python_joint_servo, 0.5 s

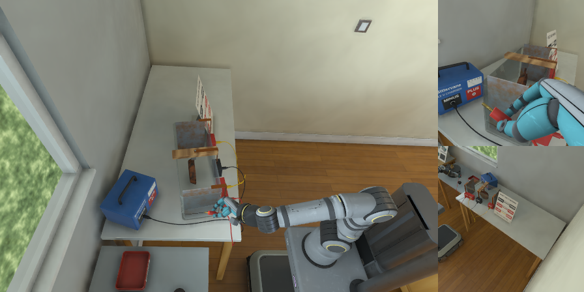R joints 14 -8 19 116 129 -42 -51, 510 -47 1074, 63 11 -77, 18 -98 0, 0, tips 13 33 104, 13 53 106, 5 38 53. Torso joints 491. Base. Camera 555 351 1906, -6 -65 -76, -100 1 7
arm.servo_j([0.248, -0.146, 0.331, 2.027, 2.259, -0.735, -0.889])
arm.gripper.move(0.000)
arm.move_thumb(0.013, 0.033, 0.104)
arm.move_index(0.013, 0.053, 0.106)
arm.move_middle(0.005, 0.038, 0.053)
torso.move(0.491)
base.move(0.000, 0.000, 0.000)

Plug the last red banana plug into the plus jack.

arm.servo_j([0.249, -0.143, 0.331, 2.025, 2.258, -0.735, -0.889])
arm.move_thumb(0.014, 0.046, 0.099)
arm.move_index(0.015, 0.039, 0.101)
arm.move_middle(0.005, 0.037, 0.053)
base.move(-0.126, 0.027, 0.003)
